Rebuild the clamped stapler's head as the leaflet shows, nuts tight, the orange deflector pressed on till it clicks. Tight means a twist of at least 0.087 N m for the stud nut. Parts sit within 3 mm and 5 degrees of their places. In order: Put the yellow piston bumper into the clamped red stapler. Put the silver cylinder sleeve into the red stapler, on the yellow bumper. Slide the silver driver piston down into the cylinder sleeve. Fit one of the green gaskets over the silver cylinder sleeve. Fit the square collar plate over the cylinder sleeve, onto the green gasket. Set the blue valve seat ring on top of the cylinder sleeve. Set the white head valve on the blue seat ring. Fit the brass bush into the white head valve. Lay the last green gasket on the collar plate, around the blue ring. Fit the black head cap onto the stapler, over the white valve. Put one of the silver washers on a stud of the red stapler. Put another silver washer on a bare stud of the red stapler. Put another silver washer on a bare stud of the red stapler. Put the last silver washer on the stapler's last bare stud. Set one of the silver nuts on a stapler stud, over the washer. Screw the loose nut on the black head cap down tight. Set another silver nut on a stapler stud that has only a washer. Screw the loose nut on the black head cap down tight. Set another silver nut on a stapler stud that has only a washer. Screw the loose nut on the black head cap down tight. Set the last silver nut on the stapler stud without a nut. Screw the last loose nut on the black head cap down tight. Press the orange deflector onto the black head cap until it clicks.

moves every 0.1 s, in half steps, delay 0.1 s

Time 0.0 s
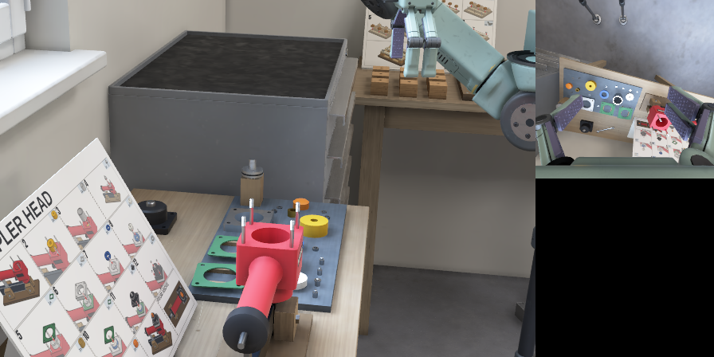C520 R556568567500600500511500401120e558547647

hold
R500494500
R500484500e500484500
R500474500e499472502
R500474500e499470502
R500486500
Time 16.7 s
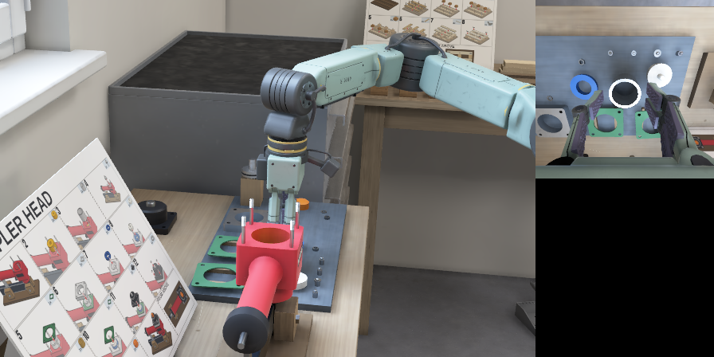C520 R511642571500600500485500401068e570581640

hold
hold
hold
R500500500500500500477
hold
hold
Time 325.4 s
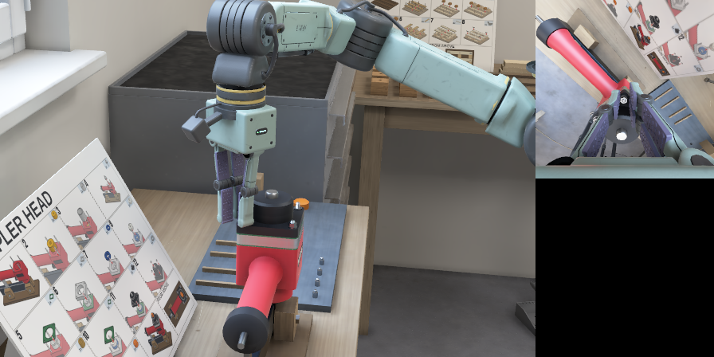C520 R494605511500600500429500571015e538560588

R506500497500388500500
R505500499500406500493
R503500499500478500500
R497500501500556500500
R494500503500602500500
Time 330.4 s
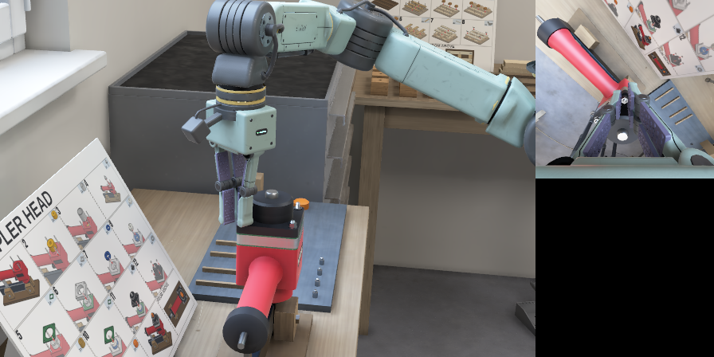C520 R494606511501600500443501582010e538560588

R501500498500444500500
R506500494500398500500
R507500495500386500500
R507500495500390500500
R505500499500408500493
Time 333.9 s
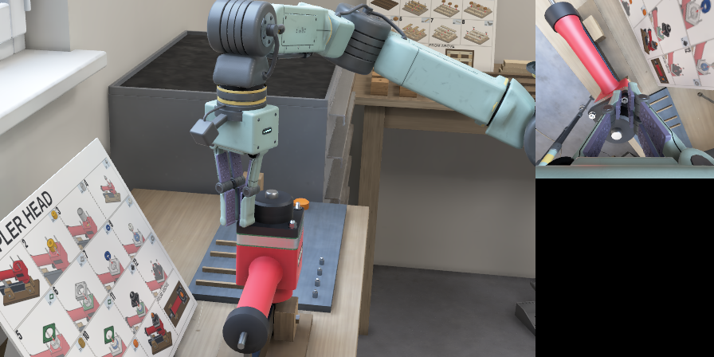C520 R494606511501600500429501570010e538561588

R497500501502522501500
R501500498500444500500
R506500494500398500500
R507500495499386502500
R507500495499388502500
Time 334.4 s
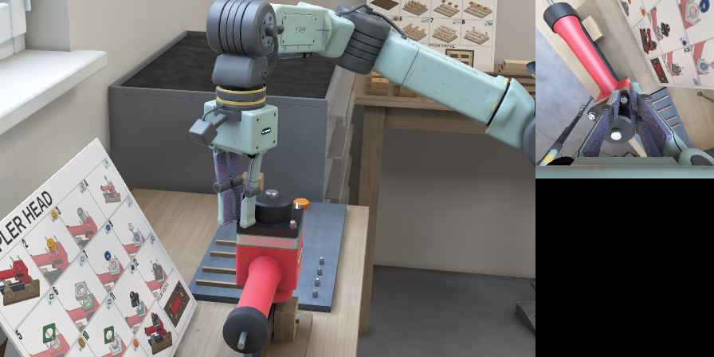C520 R494606511500600500416500555015e538561588

R505500499500406500493
R500500500501478498500
R496500502500556500500
R494500503500602500500
R493500505500614500500
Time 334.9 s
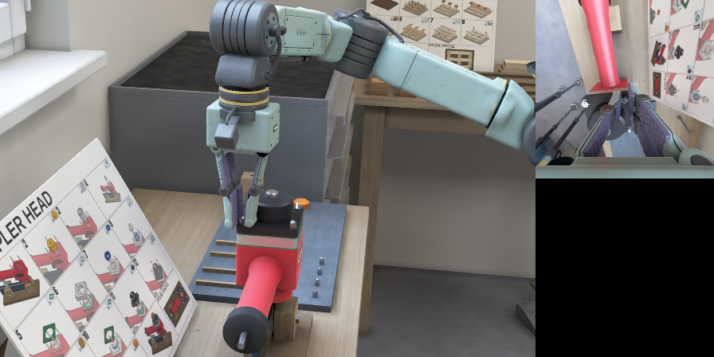C520 R495606510500600500407500537010e537563588

R494500506500610500497
R494500506502596501505
R499500502502520501500
R501498498500444500500
R506500494500398500500
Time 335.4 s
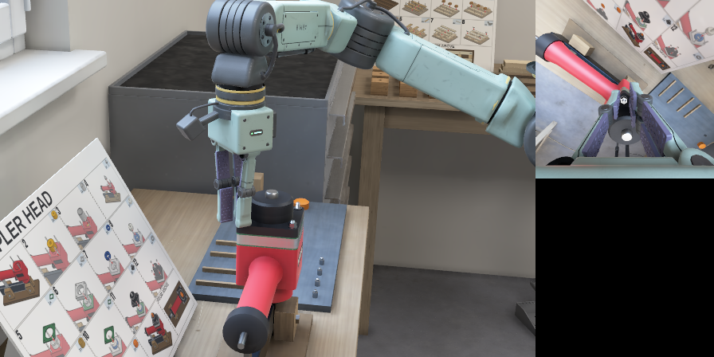C520 R494606511500600500443500582015e539559588

R507500495500386500500
R509500496500388500500
R505500499500398500500
R503502499500436500500
R502500501500476500500
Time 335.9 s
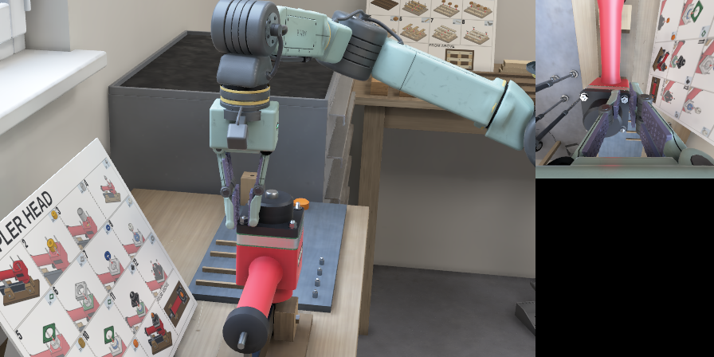C520 R495605510500600500400500503015e537564588

R500500500
hold
R498500499500508500493
R497500501500542500500
R496500500500580500500
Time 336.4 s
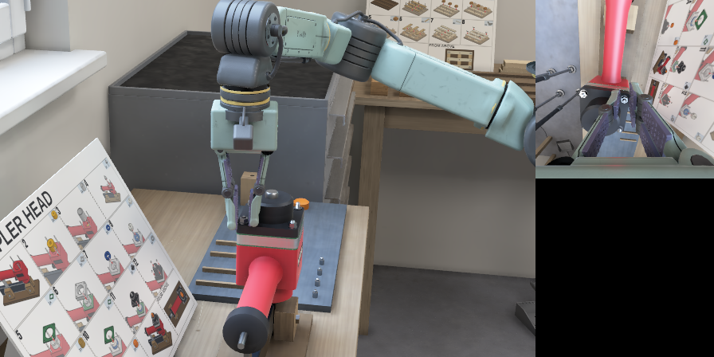C520 R495606510500600500400500504013e536565588

R492500502500606500500e504486498
R494500503500612500500
R493500505500612500497
R494500506502596501505
R499498502502522501500
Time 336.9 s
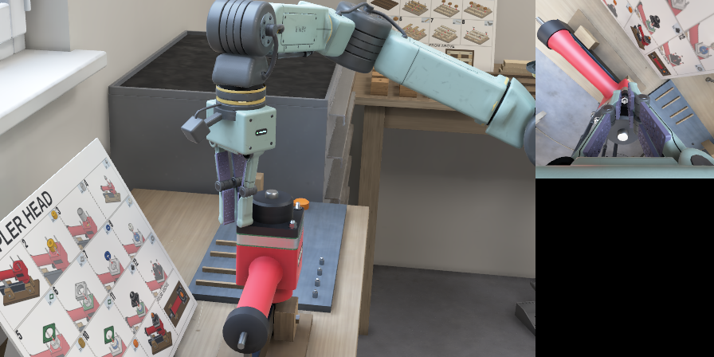C520 R494606511501600500444501583010e538561588

R502500497500444500500
R506500494500396500500
R505500496500384500500
R506500497500388500500
R506500497500406500493
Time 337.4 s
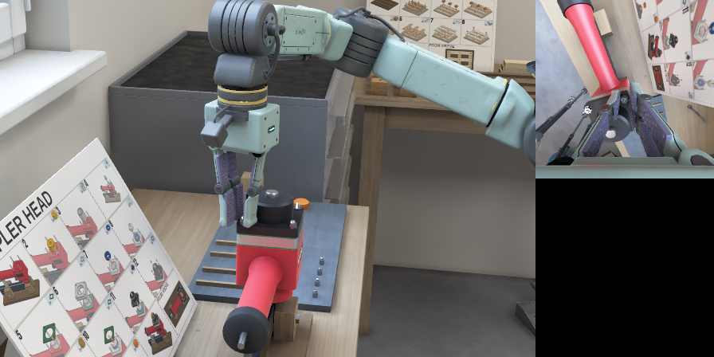C520 R495605510500600500407500536015e537563588

R503500499500478500500
R497500501500556500500
R494500503500602500500
R493500505500614500500
R494500506500612500497
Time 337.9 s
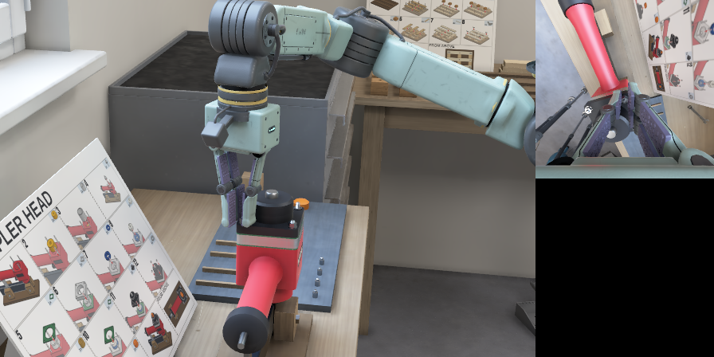C520 R494605510500600500416500555010e537563588

R494500506500594500505
R499500502502522501500
R502500497502444501500
R506500494500398500500
R506500494500386500500
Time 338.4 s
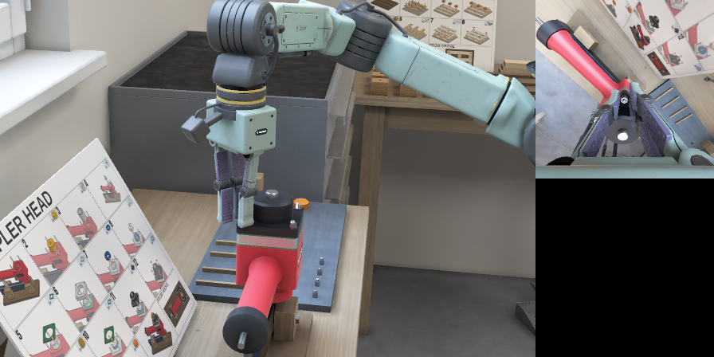C520 R494605511500600500429500571015e538560588

R508500498500388500500
R506500497500406500493
R502500501500480500500
R496500500500556500500
R494500503500602500500
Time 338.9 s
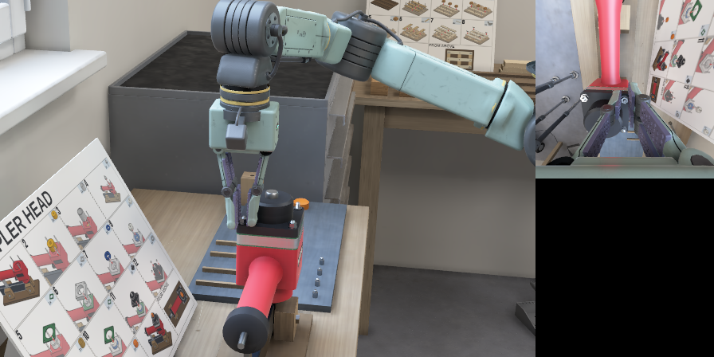C520 R495605510500600500402500518010e536564588

R493500505500614500500
R493500505500612500497
R494500506500596500505
R499500502500522500500
R502500497502444501500
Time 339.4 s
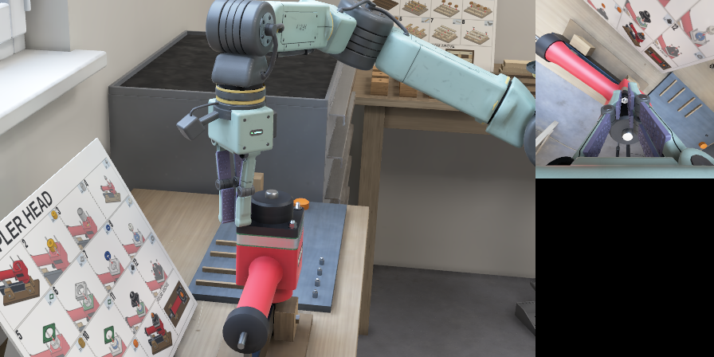C520 R494606511500600499452501588011e538559588

R506500494502400501500
R506500494500388500500
R506500497500390500500
R505500499500408500493
R503500499500478500500
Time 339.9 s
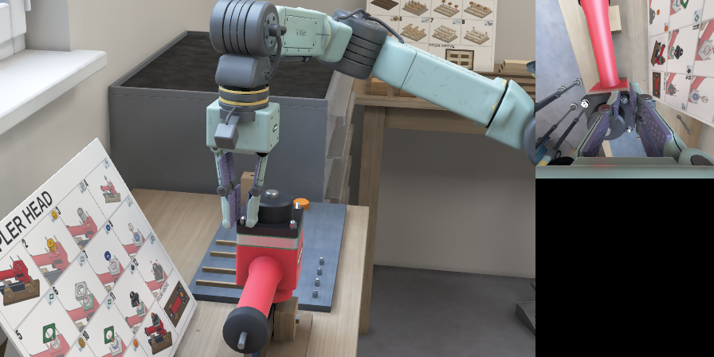C520 R495606510500600500402500519015e537564588

R497500501500554500500
R494500503500602500500
R493500505500614500500
R494500506500612500497e506484501
R494500506500592500505e504488500
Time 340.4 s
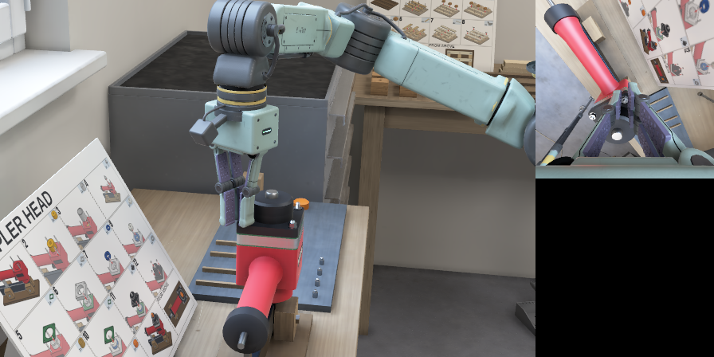C520 R494606511500600500430500571010e538561588

R499500502500520500500
R502500497500444500500
R506500494500398500500
R506500494502386501500
R508500498500388500500
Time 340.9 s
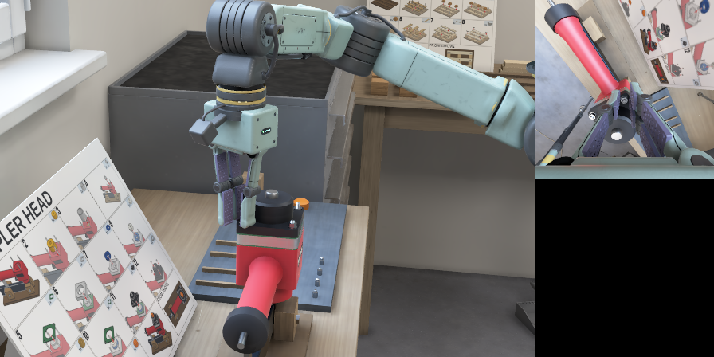C520 R494605511500600500416500555015e537562588

R507500500500406500493
R500500500500478500500
R496500500500554500500
R493500500500600500500
R493500505500614500500
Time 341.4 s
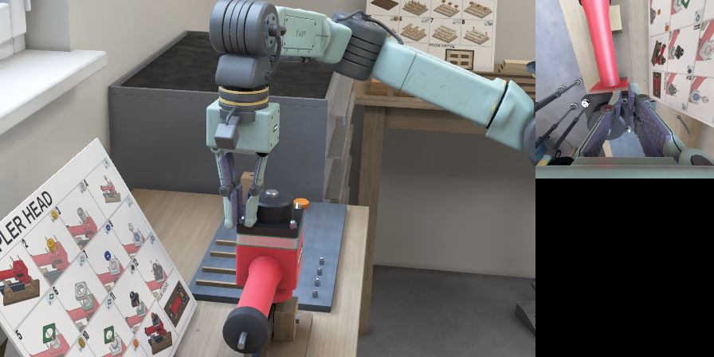C520 R495606510501600500407501536010e536564588

R494500506500612500497
R494500506502594501505
R499500502502522501500
R502500497500446500500
R506500494500398500500
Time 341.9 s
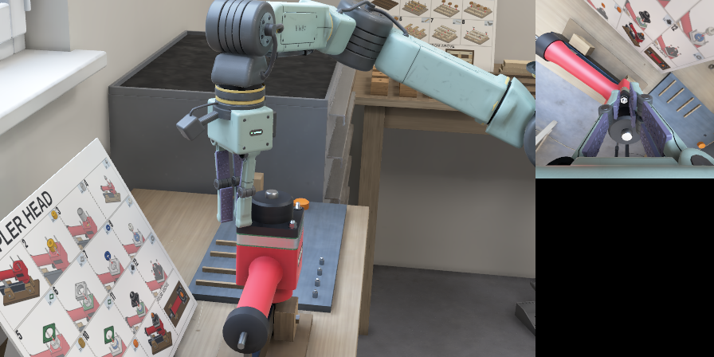C520 R494605511500600500444500583015e538560588

R506500494500384500500
R506500497500390500500
R505500499500408500493
R502500501500478500500
R497500501500554500500
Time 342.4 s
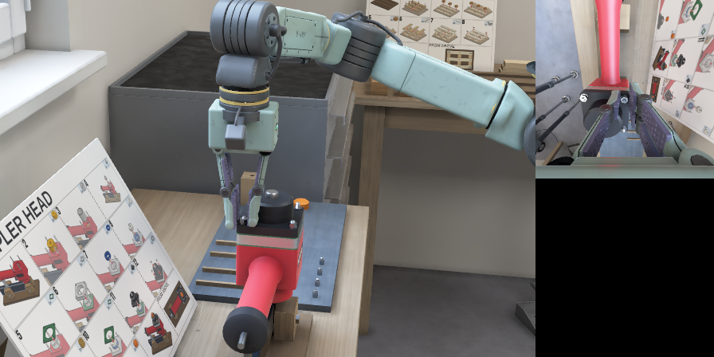C520 R495605510500600500400500509012e536565588

R494500503500600500500
R494500503500614500500
R493500505500612500497
R495500504500596500505
R497500501502520501500
